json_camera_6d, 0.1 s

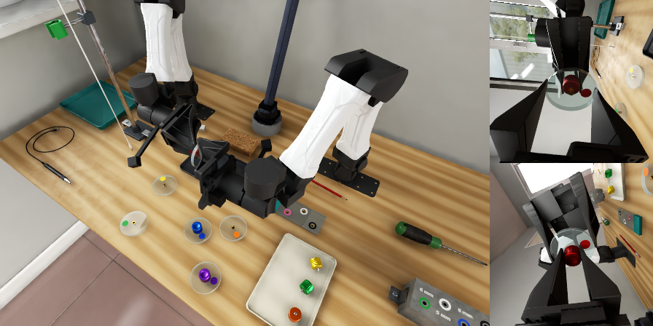R -118 -26 597, 84 42 -35, 8 53 84, 24. L -94 -22 592, -85 -40 34, -5 70 71, 69. Camera 634, -1 -64 -77
{"right": {"position": [-0.118, -0.026, 0.597], "rotation": [-0.538, 0.734, -0.415, 0.081, 0.535, 0.841], "gripper": 0.024}, "left": {"position": [-0.094, -0.022, 0.592], "rotation": [0.522, -0.585, 0.621, -0.053, 0.704, 0.709], "gripper": 0.069}}

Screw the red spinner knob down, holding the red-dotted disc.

{"right": {"position": [-0.116, -0.025, 0.597], "rotation": [-0.452, 0.892, -0.022, 0.302, 0.176, 0.937], "gripper": 0.020}, "left": {"position": [-0.093, -0.022, 0.590], "rotation": [0.438, -0.216, 0.873, -0.289, 0.885, 0.364], "gripper": 0.059}}
